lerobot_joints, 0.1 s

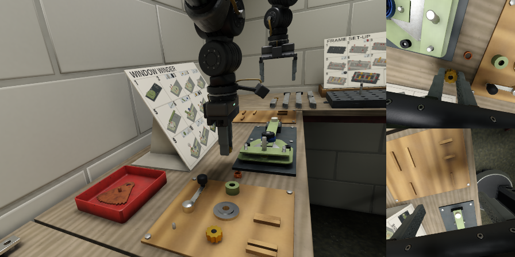R joints 122 42 -125 114 -69 17 -124, 485 -323 1033, 0 0 -100, -98 -20 0, 100. L joints 99 16 -113 107 -68 3 13, 478 120 919, 0 0 -100, -22 97 0, 22. Torso joints 755. Base. Camera 236 549 1126, 59 -75 -29, -80 -59 -11
{"right_j1.pos": 122.3, "right_j2.pos": 42.2, "right_j3.pos": -125.0, "right_j4.pos": 113.7, "right_j5.pos": -69.4, "right_j6.pos": 16.7, "right_j7.pos": -124.4, "right_grip.pos": 91, "left_j1.pos": 99.5, "left_j2.pos": 15.8, "left_j3.pos": -112.7, "left_j4.pos": 107.3, "left_j5.pos": -68.2, "left_j6.pos": 2.7, "left_j7.pos": 13.2, "left_grip.pos": 20, "t1.pos": 755.0, "forward.pos": 0.0, "left.pos": 0.0, "turn_left.pos": 0.0}

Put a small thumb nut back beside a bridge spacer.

{"right_j1.pos": 122.3, "right_j2.pos": 42.2, "right_j3.pos": -125.0, "right_j4.pos": 113.8, "right_j5.pos": -69.4, "right_j6.pos": 16.7, "right_j7.pos": -124.3, "right_grip.pos": 91, "left_j1.pos": 99.2, "left_j2.pos": 14.9, "left_j3.pos": -110.8, "left_j4.pos": 108.0, "left_j5.pos": -69.9, "left_j6.pos": 2.9, "left_j7.pos": 38.9, "left_grip.pos": 0, "t1.pos": 754.7, "forward.pos": 0.0, "left.pos": 0.0, "turn_left.pos": 0.0}
